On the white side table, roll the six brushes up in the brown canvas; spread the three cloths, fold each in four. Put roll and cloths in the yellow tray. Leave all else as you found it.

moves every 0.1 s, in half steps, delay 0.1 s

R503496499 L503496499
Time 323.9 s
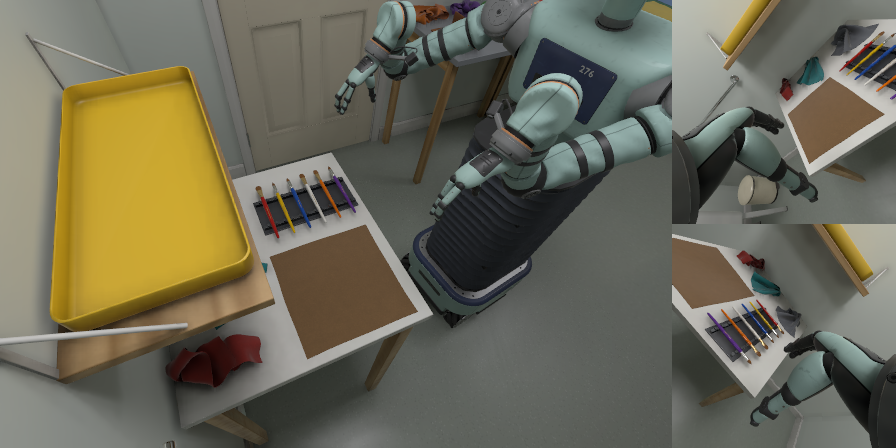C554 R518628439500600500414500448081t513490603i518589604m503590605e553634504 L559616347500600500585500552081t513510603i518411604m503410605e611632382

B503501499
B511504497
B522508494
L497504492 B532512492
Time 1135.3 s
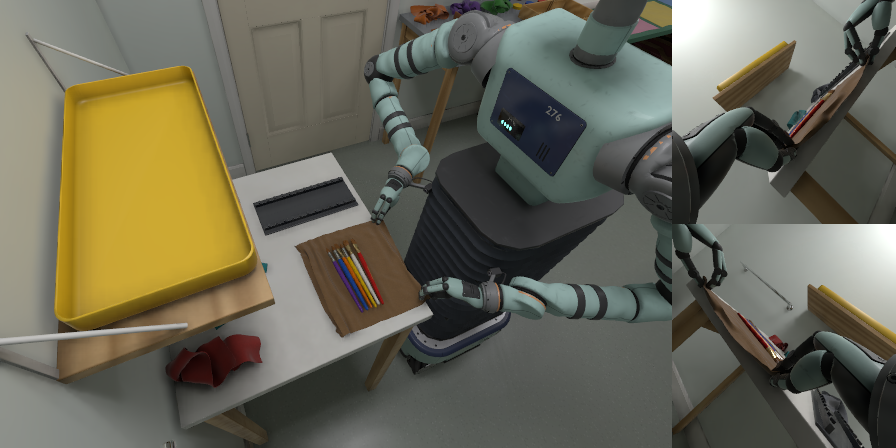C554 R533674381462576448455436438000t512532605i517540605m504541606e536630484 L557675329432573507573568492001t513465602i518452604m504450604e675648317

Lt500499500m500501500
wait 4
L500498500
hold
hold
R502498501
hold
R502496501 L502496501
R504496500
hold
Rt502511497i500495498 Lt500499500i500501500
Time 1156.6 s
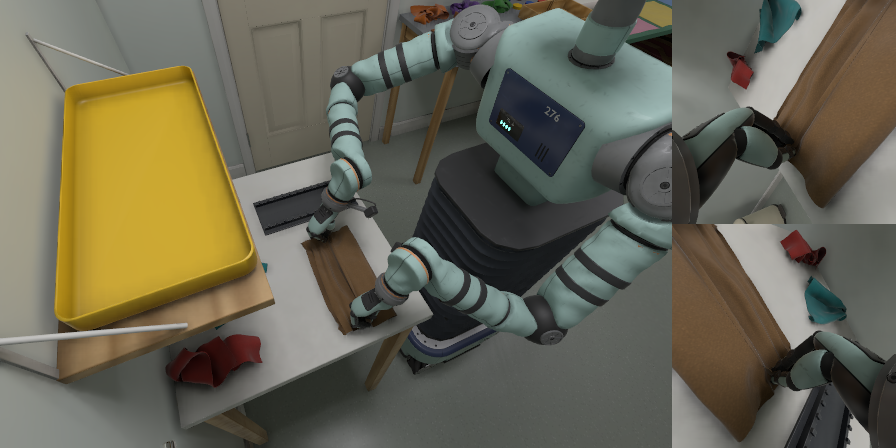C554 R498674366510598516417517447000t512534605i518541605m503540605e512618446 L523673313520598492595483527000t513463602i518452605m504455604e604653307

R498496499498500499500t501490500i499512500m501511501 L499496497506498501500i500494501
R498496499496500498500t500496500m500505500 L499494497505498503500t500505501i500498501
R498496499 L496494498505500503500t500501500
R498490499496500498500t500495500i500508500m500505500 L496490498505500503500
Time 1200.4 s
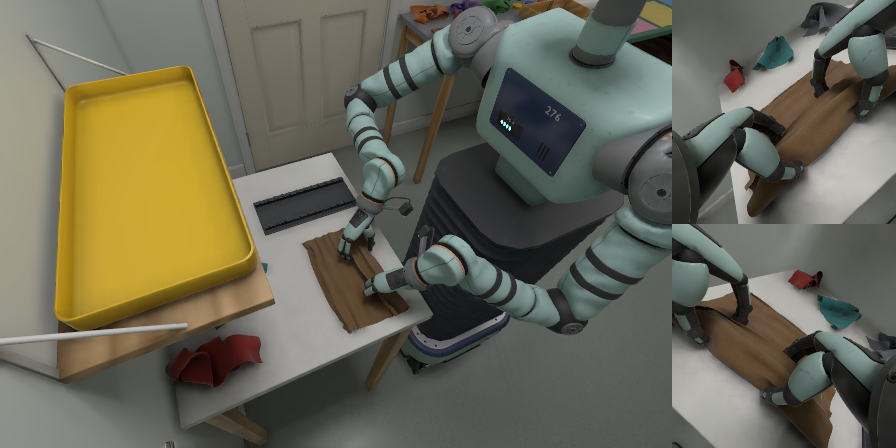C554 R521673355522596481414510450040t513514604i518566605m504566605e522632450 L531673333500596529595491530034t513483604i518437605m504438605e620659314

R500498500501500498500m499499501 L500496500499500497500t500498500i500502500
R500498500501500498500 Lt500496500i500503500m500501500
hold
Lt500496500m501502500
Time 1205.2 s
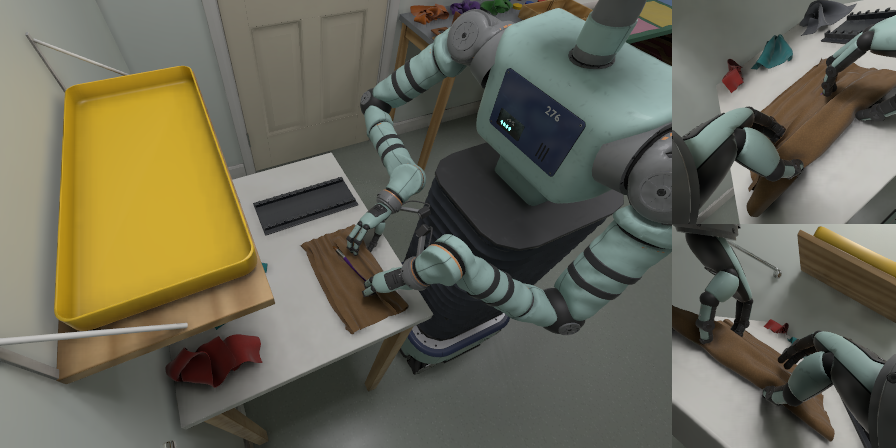C554 R522671356477584450423453456038t513515605i518565605m504565605e534642461 L531673333502596529595490529029t513481604i518439605m504440605e619659314

R496502498504500491500t499499500i500499500m500499500
R496502498504500491500
R498502499505500494500
R498502499505500494500t498499500
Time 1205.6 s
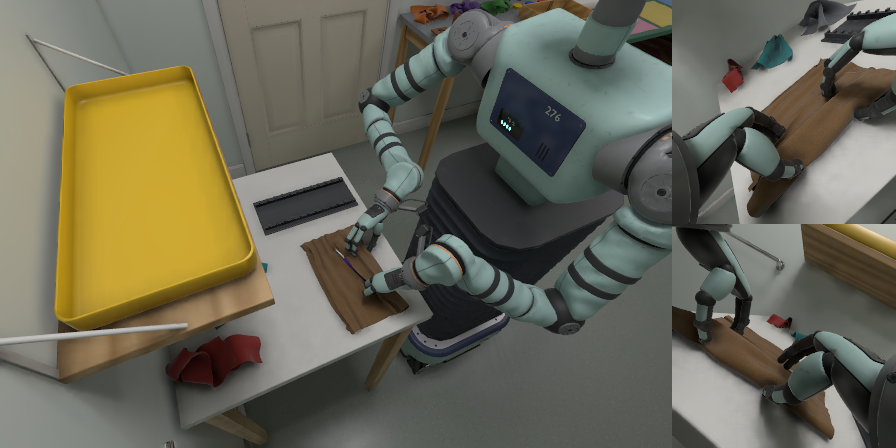C554 R521672356483586453420460455036t514516605i518564605m504564605e532641461 L531673333502596529595490529029t513481604i518439605m504440605e619659314

R497502496504500493500i500499500
R496502498504500493500e490492493
R498502499503500495500t499500500e489492495
R500502500504500497500m500499500
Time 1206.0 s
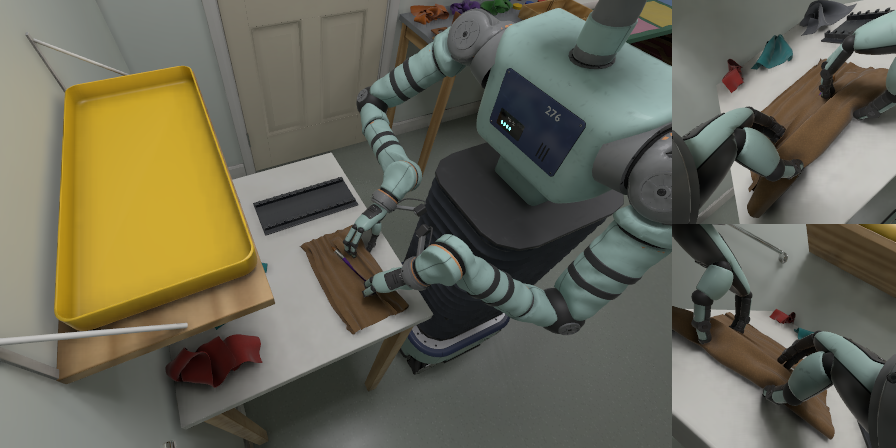C554 R521672356488589455418466454036t514516605i517563605m504564605e531639459 L531672333502596529595490529029t513481604i518439605m504440605e619659314

R500502500t498500500
hold
hold
Rt497499500
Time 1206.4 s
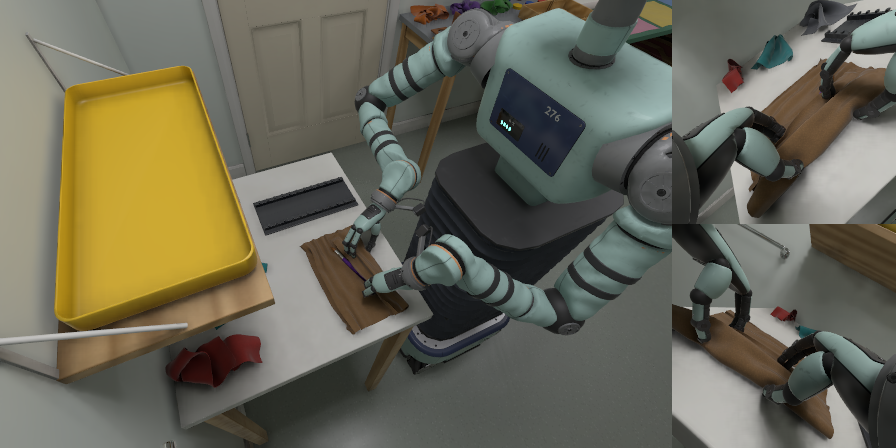C554 R521672356490590457418468453035t514516605i517563605m504563605e530639459 L531672333502596529595490529029t513481604i518439605m504440605e619659314

hold
hold
R501500498499502502500t497497500i500502500m500502500
R503498499t496495500i500503500m500503500
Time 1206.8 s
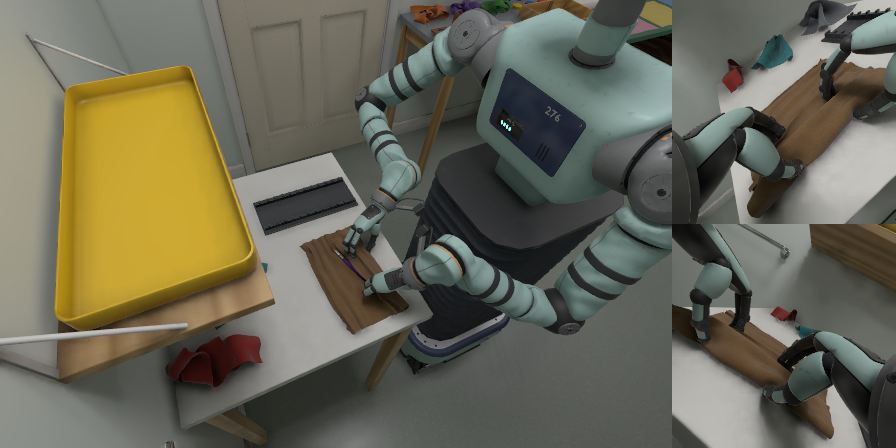C554 R521672356490590457418468453035t514516604i517563605m504563605e530639459 L531673333502596529595490529029t513481604i518439605m504440605e619659314

R503498499498502504500t497494500i500503500m500503500
R504496497
R504496497498502504500t498492500i500503500m500503500
R504496497t499493500i500502500
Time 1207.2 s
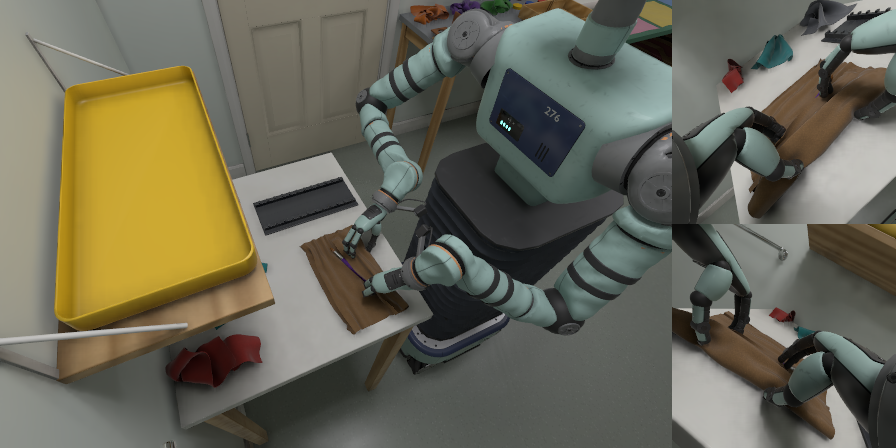C554 R521672355488589456417466455040t511513604i518566605m504566605e531640458 L531673333502596529595489529029t513481604i518439605m504440605e619659314

R499498497502502496500t500489499i500505500m500505500
R497500496504502493500t501492499i500502500m500502500
R496500496504502491500t501487499i500507500m500507500
R494500495505502489500t501490500i500503500m500503500
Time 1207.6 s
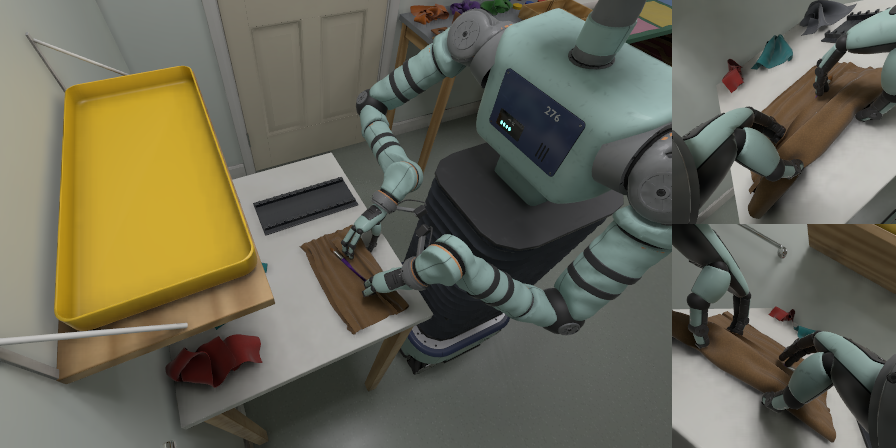C554 R520671355489590457416468455050t511508604i518570605m504570605e530640457 L531673333502596529595490529029t513481604i518439605m504440605e619659314

R495500497505502489500t502485499i500508500m500508500
R495500497504502491500t501489499i500503500m500503500
R493500496504502491500t501485498i500508500m500508500
R493500496505502489500e485488490
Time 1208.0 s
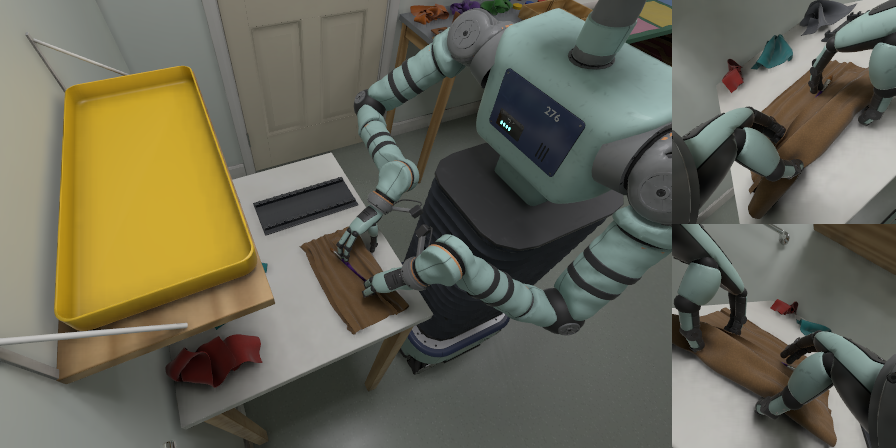C554 R519672354496592461413477456068t513496604i518577606m504577605e529639455 L531673333502596529595489529029t513481604i518439605m504440605e619659314

R496500498505500489500
R498500499505500489500t500504501
R500500500505500489500t500508502
R500500500505500489500t499509502
